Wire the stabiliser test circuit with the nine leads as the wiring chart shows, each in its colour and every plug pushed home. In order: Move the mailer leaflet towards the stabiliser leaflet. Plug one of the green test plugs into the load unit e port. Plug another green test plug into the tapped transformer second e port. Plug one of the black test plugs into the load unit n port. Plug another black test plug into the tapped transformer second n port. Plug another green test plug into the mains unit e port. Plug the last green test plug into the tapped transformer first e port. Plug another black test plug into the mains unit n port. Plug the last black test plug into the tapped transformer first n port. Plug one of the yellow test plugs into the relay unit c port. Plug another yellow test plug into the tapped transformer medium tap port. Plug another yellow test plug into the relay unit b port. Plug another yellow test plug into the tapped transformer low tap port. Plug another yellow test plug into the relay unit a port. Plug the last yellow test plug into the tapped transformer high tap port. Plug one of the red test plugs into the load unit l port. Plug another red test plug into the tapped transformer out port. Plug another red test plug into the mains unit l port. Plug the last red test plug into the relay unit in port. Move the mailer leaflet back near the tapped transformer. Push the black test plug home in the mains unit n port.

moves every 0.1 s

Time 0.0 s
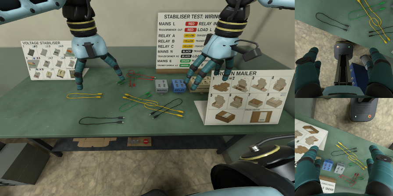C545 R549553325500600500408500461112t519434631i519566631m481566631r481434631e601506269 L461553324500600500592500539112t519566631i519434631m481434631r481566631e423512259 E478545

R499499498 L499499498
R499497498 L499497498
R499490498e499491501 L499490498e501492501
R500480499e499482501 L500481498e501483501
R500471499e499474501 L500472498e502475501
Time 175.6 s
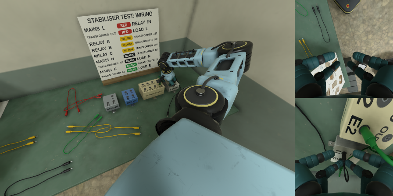C550 R538634396526593525432499573033t519476609i519524609m481509627r481492627e572550334 L370570212500600500518500402032t519524609i519476609m481483631r481516631e409528149 E443550

hold
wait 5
R502513501
R503513502
hold
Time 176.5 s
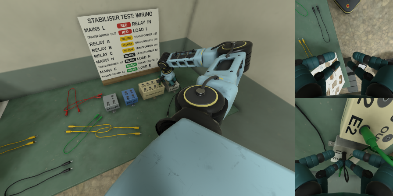C550 R538634396526593525432499573033t519476609i519524609m481509627r481492627e572550335 L370570213500600500518500402032t519524609i519476609m481483631r481516631e409528149 E443550

hold
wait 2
R503513502
hold
hold
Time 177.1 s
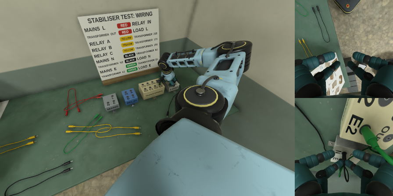C550 R538634396526593525432500573033t519476609i519524609m481509627r481492628e572550335 L370570213500600500518500402032t519524609i519476609m481483631r481516631e409528149 E443550

R503512502
hold
hold
hold
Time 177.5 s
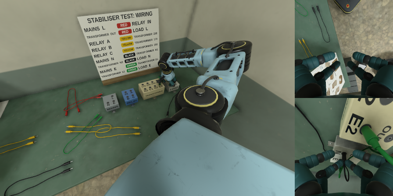C550 R538634396526593525432500573033t519476609i519524609m481509627r481492627e572550334 L370570212500600500518500402032t519524609i519476609m481483631r481516631e409528149 E443550

R502509501
R502505501
R502502501
R502501500
hold
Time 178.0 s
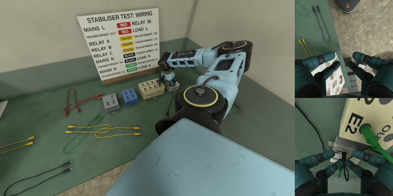C550 R538634396526594524432500573033t519476609i519524609m481509628r481492628e572550333 L370570212500600500518500402032t519524609i519476609m481483631r481516631e409528148 E443550

R502502500
hold
hold
Rm500508499r500492499
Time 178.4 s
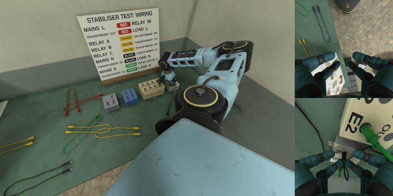C550 R538634396526594523432500573033t519476609i519524609m481509628r481492628e572550333 L370570212500600500518500402032t519524609i519476609m481483631r481516631e409528148 E443550

Rm500507498r500493498
Rm500507498r500493498
Rm500508499r500492499
Rm500505502r500495502
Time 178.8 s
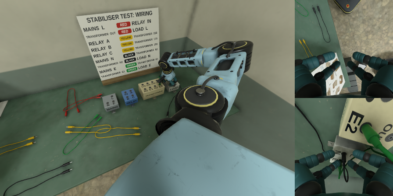C550 R538635395525594523432500573033t519476609i519524609m481517626r481483626e572550332 L370570212500600500518500402032t519524609i519476609m481483631r481516631e409528147 E443550

Rm500500503r500499503
Rm500497503r500502503
Rm500497503r500502503
Rm500500503
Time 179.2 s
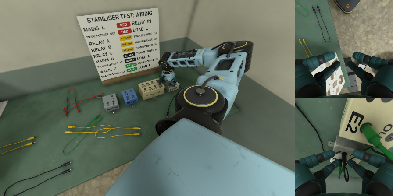C550 R538635395525594523432500573033t519476609i519524609m481516629r481483630e572550333 L370570212500600500518500402032t519524609i519476609m481483631r481516631e409528147 E443550

Rm500501502
Rr500500501
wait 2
R500481497498500503500
R499464493494500507500
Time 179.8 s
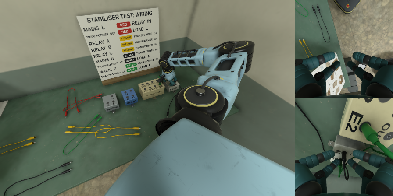C550 R538634395525594523432500573033t519476609i519524609m481517631r481483631e573549332 L370570212500600500518500402032t519524609i519476609m481483631r481516631e409528147 E443550

R497452481487501515500
R496453468480502522500e523501477
R494464458474502529500
R493477454470502533500
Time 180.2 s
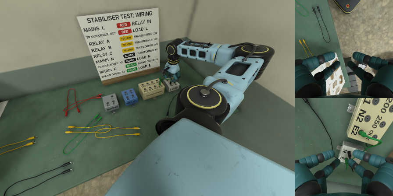C550 R536619385502600502434500575033t519476609i519524609m481517631r481483631e580549325 L370570212500600500518500402032t519524609i519476609m481483631r481516631e409528148 E443550

R493487454469502536500
R494491457468502537500
R495493460468502538500
R496494462468502539500e503517494
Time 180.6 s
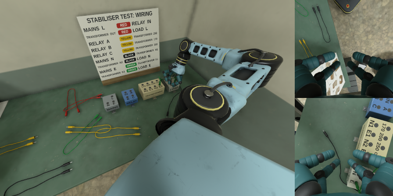C550 R534617371465588469435501576033t519476609i519524609m481517631r481483631e584552320 L370570212500600500518500402032t519524609i519476609m481483631r481516631e409528148 E443550

R497495461469503539500e503521494
R496497458470503539500
R495501451472503537500
R493508446474502534500
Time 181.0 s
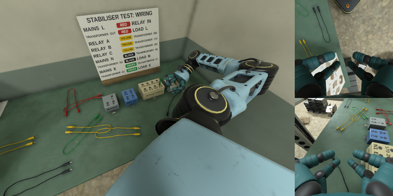C550 R532615357434554447437500578033t519476609i519524609m481517631r481483631e585558317 L370570212500600500518500402032t519524609i519476609m481483631r481516631e409528147 E443550

R494526451480502526500
R495545461486501518500e495536494
R497553475491501511500e489542498
R498550486e486553492
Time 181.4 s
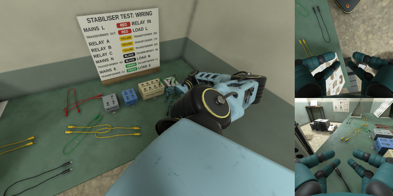C550 R530628346425530441438500579033t519476609i519524609m481517631r481483631e584568315 L370570212500600500518500402032t519524609i519476609m481483631r481516631e409528148 E443550

R499535493e488543491
Re492527492
R499508497
hold
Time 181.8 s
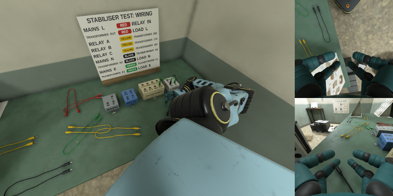C550 R530635345424528441438500579033t519476609i519524609m481517631r481483631e581579313 L370570212500600500518500402032t519524609i519476609m481483631r481516631e409528148 E443550

hold
hold
R499496498509493490500
R499494497518486480500
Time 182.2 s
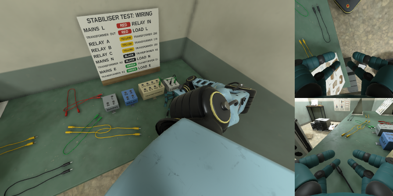C550 R529635344428535440436500577033t519476609i519524609m481517631r481483631e582578313 L370571212500600500518500402032t519524609i519476609m481483631r481516631e409528147 E443550

R498493495526481473500
R498495494530479471500e515465496
R498498494533479472500e513470493
R499500494534479474500e511475491
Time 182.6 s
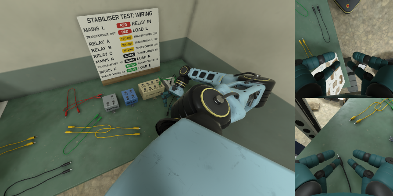C550 R530634343458572445420500560033t519476609i519524609m481517631r481483631e587567312 L370570212500600500518500402032t519524609i519476609m481483631r481516631e409528148 E443550

R500501494536478476500e511478488
R501502493537478478500
R502503493539478481500
R503505494539479483500
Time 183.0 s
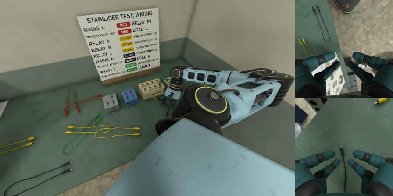C550 R531636341489596473408500540033t519476609i519524609m481517631r481483631e590560308 L370570212500600500518500402032t519524609i519476609m481483631r481516631e409528148 E443550

R503513495533482488500e506486488
R503521497525487492500e503492494
R502519498515492496500e501498498
hold
